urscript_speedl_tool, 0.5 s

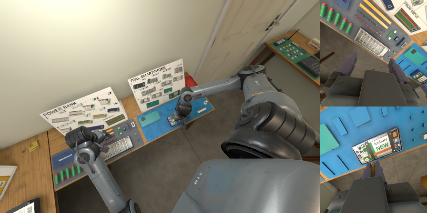R 134 812 259, 0 100 0, 97 0 25, 13. L -317 680 79, 0 100 0, 62 0 79, 94. Base. Head -52 66. Camera 901, 0 91 41, 100 0 0

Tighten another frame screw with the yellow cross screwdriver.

speedl(in_tool([0.000, 0.001, -0.006, 0.00, 0.00, -0.91]), a=5) # right
rq_move(233) # right
speedl(in_tool([0.000, 0.000, 0.000, 0.00, 0.00, 0.00]), a=5) # left
rq_move(0) # left
set_base([0.000, 0.000, 0.000])
set_head([0.00, 0.00])
